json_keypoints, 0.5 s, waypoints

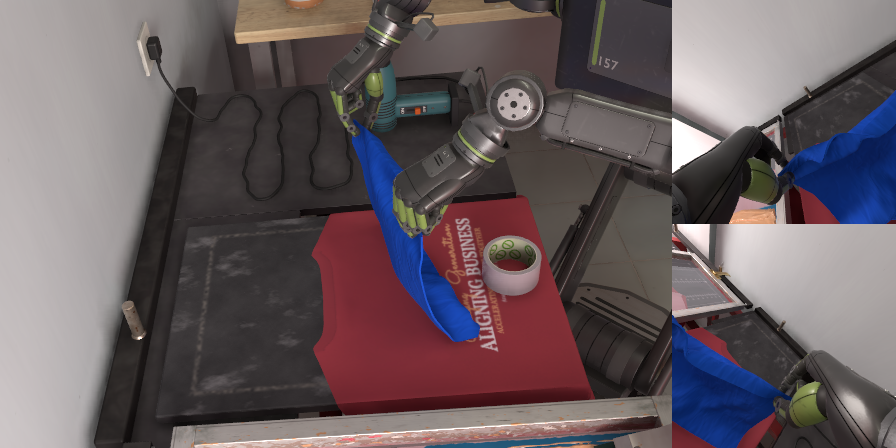R 433 -289 237, 5 11 -99, 90 -44 0, 0, tips 16 39 123, 16 56 124, 7 45 63, -10 43 56, -22 42 51. L 566 -62 240, 6 -4 -100, -84 55 -7, 0, tips 16 -40 123, 16 -57 124, 6 -45 63, -10 -43 56, -22 -42 51. Camera 1164 428 946, -50 -55 -66, -68 72 -8
{"right": {"points": [426.8, -302.5, 356.4, 424.4, -284.7, 237.4, 442.4, -293.4, 237.4], "thumb": [15.8, 39.1, 123.0], "index": [16.4, 56.3, 124.4], "middle": [6.8, 44.5, 62.5], "ring": [-10.5, 42.8, 55.9], "little": [-21.8, 41.6, 51.0]}, "left": {"points": [559.2, -57.2, 359.3, 557.7, -56.7, 238.9, 574.4, -67.6, 240.3], "thumb": [15.8, -39.6, 122.7], "index": [16.3, -56.5, 124.1], "middle": [6.5, -44.8, 62.7], "ring": [-9.9, -43.2, 56.3], "little": [-22.1, -42.0, 51.0]}}

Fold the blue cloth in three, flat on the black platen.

{"right": {"points": [380.9, -281.3, 415.5, 371.4, -253.7, 298.7, 389.4, -262.2, 297.0], "thumb": [16.9, 49.6, 119.1], "index": [18.1, 45.6, 120.4], "middle": [6.8, 44.6, 62.5], "ring": [-10.7, 43.1, 55.8], "little": [-21.3, 41.8, 51.5]}, "left": {"points": [512.4, -31.9, 419.4, 504.0, -26.3, 299.4, 520.7, -37.3, 299.4], "thumb": [16.2, -48.5, 119.6], "index": [18.0, -46.3, 120.2], "middle": [6.4, -44.8, 63.3], "ring": [-10.2, -42.5, 56.2], "little": [-21.5, -41.2, 51.6]}}
